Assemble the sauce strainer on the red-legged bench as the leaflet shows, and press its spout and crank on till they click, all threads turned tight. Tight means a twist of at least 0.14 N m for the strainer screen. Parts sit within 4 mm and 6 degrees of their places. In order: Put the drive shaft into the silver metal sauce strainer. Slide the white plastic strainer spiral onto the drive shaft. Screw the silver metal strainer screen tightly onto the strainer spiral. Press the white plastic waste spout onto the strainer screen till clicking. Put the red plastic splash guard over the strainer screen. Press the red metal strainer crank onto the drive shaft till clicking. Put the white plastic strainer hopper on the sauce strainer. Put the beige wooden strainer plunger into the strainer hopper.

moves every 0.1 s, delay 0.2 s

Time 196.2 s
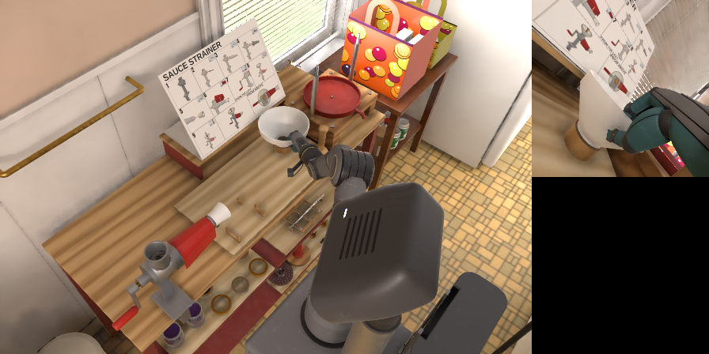C551 R523778514481582554474443578000t513534603i518542604m505544604e550696418

R499476499
R497458496500498500500
R494444490500495500500
R486440477500489500500m498488493
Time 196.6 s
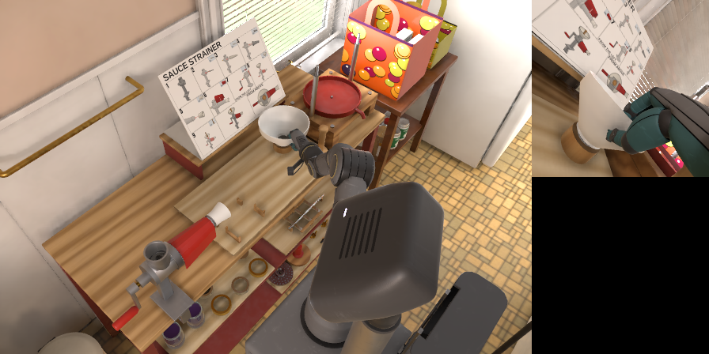C551 R523775514481582554474443578000t514534603i518542604m506543604e550694417

R476444463500482500500
R468453449500475499500
R462461440499471499500
R459467436499469499500
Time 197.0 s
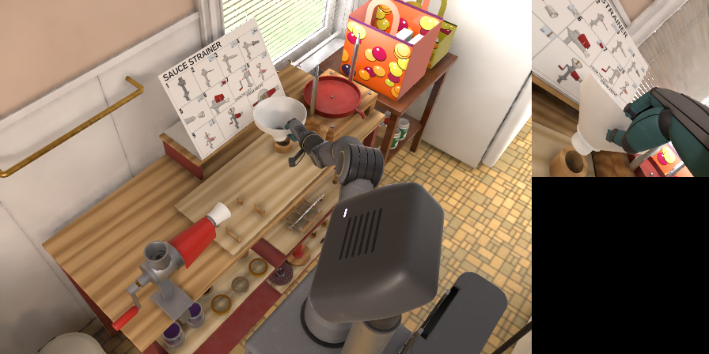C551 R519758507476582552466443574000t514534603i518542604m504543604e551683410

R457470434499468499500
R457472433498467499500
R457472433498466499500
R457472433498466500500
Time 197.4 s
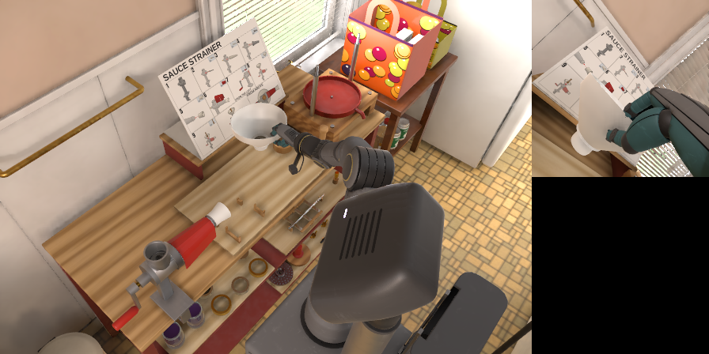C551 R507748489463583542444444561000t514534603i518542604m504543604e553673399

R457472433498467500500
R457472433499467500500
R456472434499467499500
R456472434499466499500i498482490m500489494
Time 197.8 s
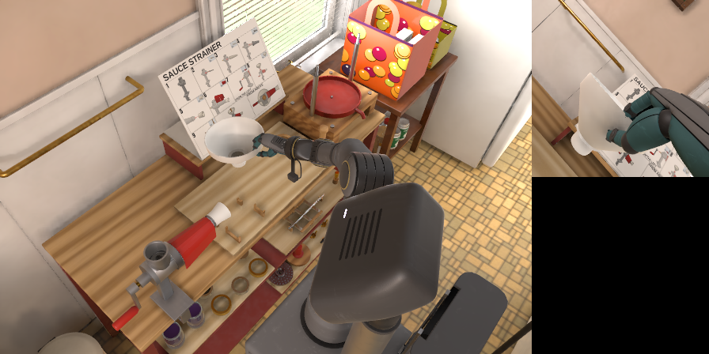C551 R494740469452583527427445540000t514534603i518542604m504543604e549667390

R456472434499466499500
R456472434499467499500
R456471434499467499500
R456471434499467499500
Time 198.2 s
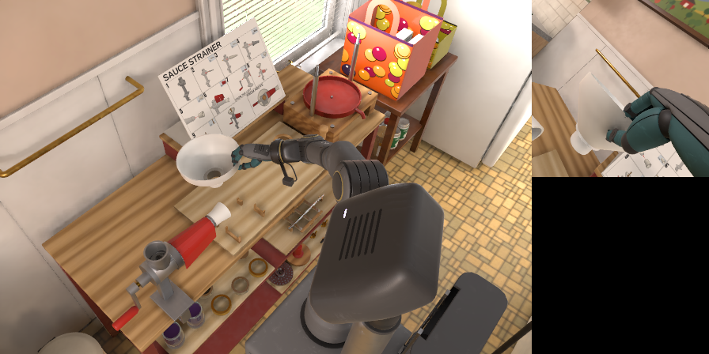C551 R482732449447584510417446514000t514534603i518542604m505543604e545663382

R455471434500467499500
R455471434500467500500
R455471434500467500500
R457471437499468500500
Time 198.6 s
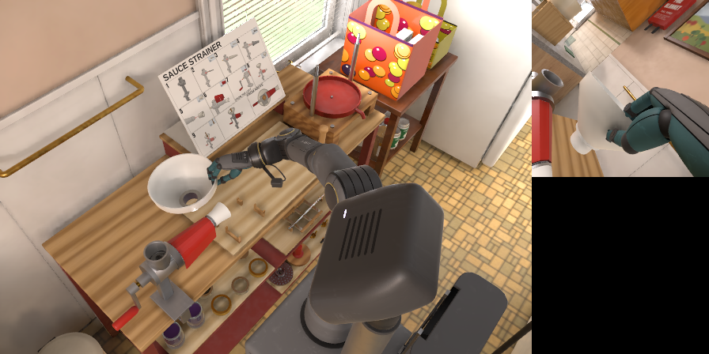C551 R469723429448585493416447487000t514534603i518542604m505543604e541661376

R460475440499470499500m499488493
R468486452499476499500
R477498466500483500500e498503512
R487504481
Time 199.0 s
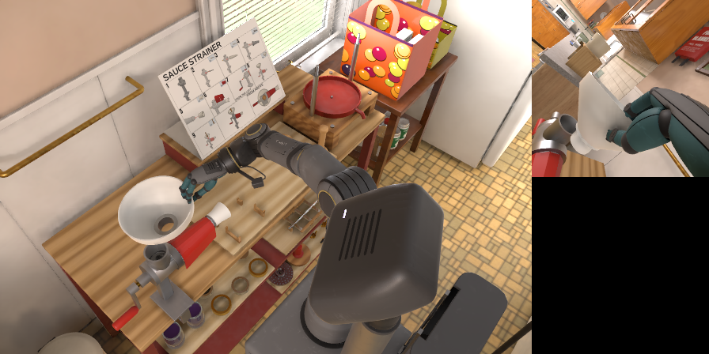C551 R456715410454586477424448461000t514534603i518542604m505543604e538660374

R494504491500495501500
hold
R499500499
hold
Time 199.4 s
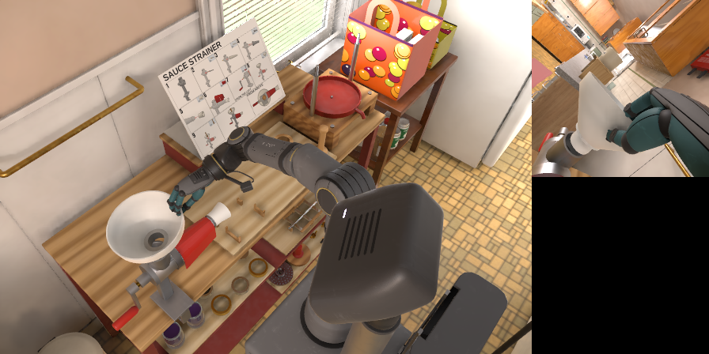C551 R452716403457586472428449453000t514534603i518542604m505543604e537661377

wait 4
R501500502
hold
hold
hold
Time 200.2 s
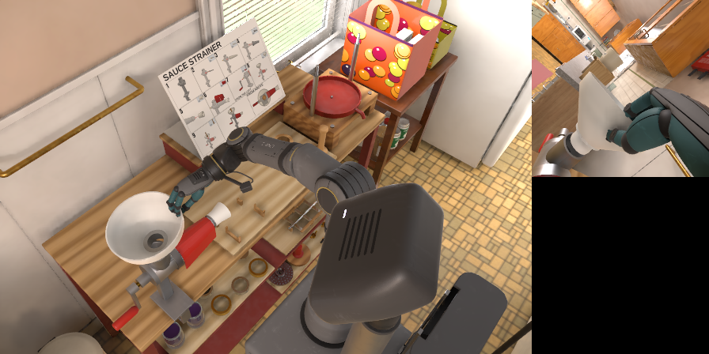C551 R452716403457586471429448452000t514534603i518542604m505543604e537661377

Ri498483490m499488492
hold
hold
R501502501498500503500
R501506501496500507500
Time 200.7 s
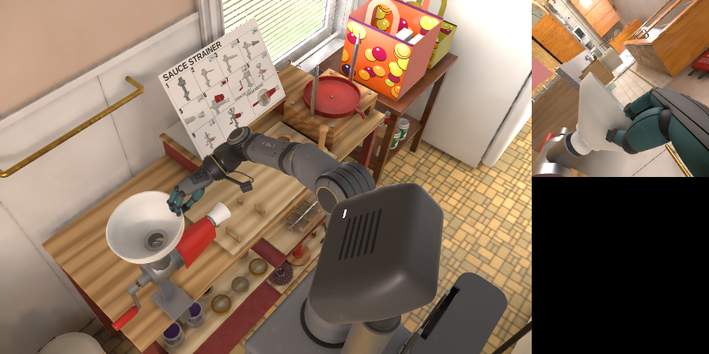C551 R452716403457586471429448452000t514534603i518542604m505543604e537661377

R502512501494500510500
R502516501494500512500
R502519500495500510500
R502519500
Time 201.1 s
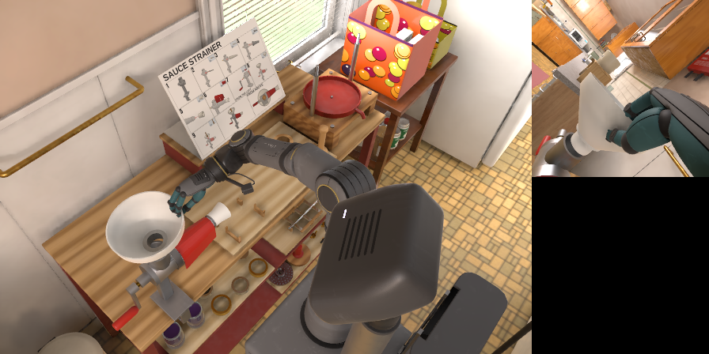C551 R452717403453583469431444454000t514534603i518542604m505543604e538662379

R501519500
R501518500
R500516500
R500514501
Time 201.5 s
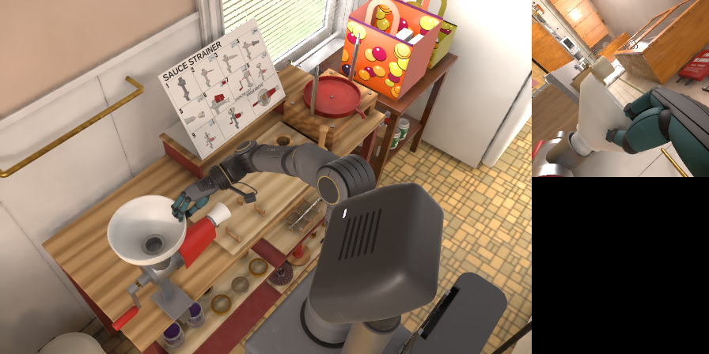C551 R452723403446577466436437456000t514534603i518542604m505543604e538664384

R500510501
hold
hold
hold
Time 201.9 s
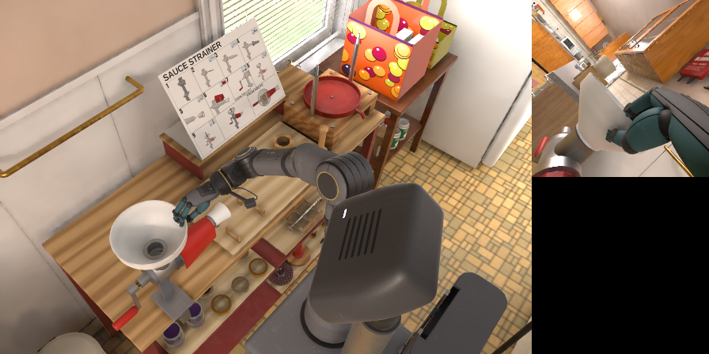C551 R452728403446577466436436456000t514534603i518542604m505543604e538665387

Rt505531481i498484491
hold
Rt503524488i499488494m500491495
Rt501509497i499496498m500497498
Rt500499500i501500500m499500500
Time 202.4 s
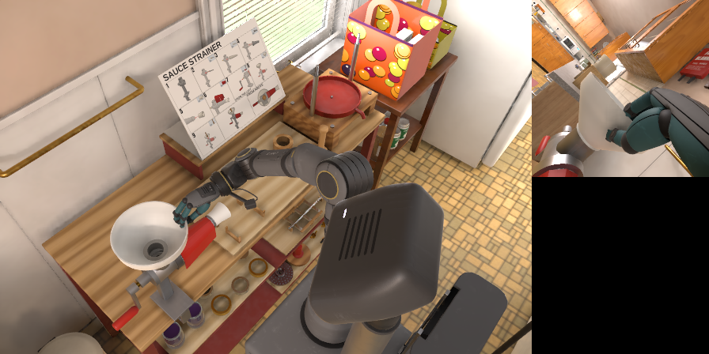C551 R452728403446577466436436456000t514534603i518542604m505543604e538665388

Rt500499500i501501500m498501500
Rt500498500i501502500m499502500
Ri500502500m500502500
Rt500495500i501506500m500507500
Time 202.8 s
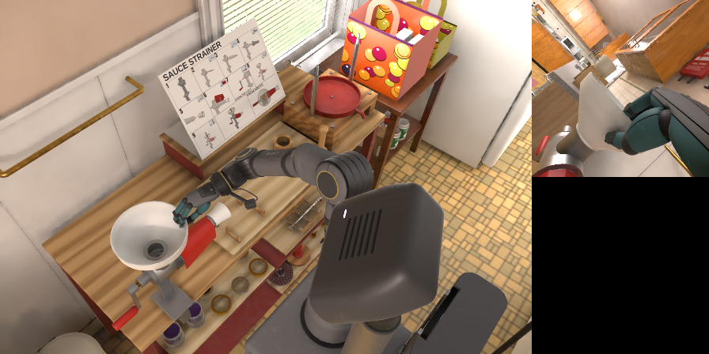C551 R452728403446577466436436456000t514531604i517544604m505544604e538665388

Rt500489500i501513500m500513500
Rt499485501i500517501m499515501
Rm499512501
Rt499493500m499507501
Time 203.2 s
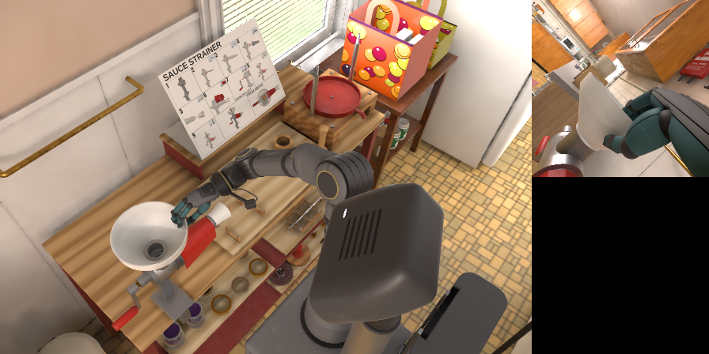C551 R452728403446577466437436456016t514525604i518552604m505554604e538665388

Ri500503500
hold
Rt500499500
hold
hold
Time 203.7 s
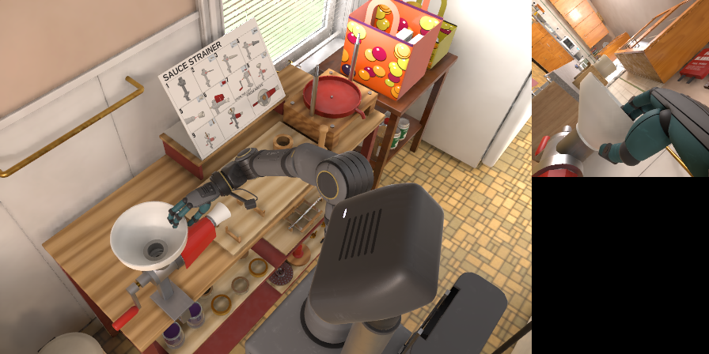C551 R452728403446577466437436456035t513515604i518563605m504563606e538665388

hold
R501488501t500497500i500503500m500504500
R504476504501501499500
R515472516503505497500
R527477529506509495500
R539491542508513493500
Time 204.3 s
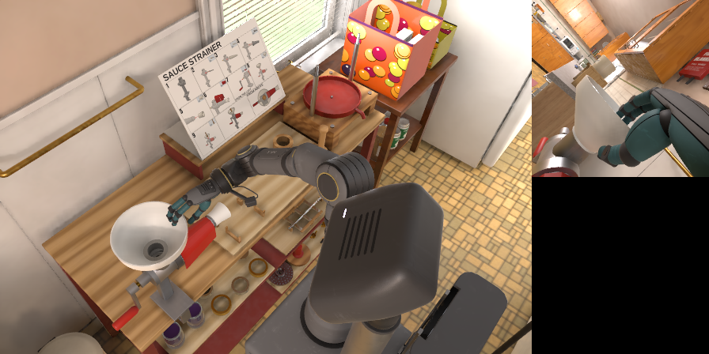C551 R453725403446577466436437456041t512513604i518566605m504566606e538664386

R546505550510516491500
R550514554510517490500
R551520556511518490500
R552521556511518490500
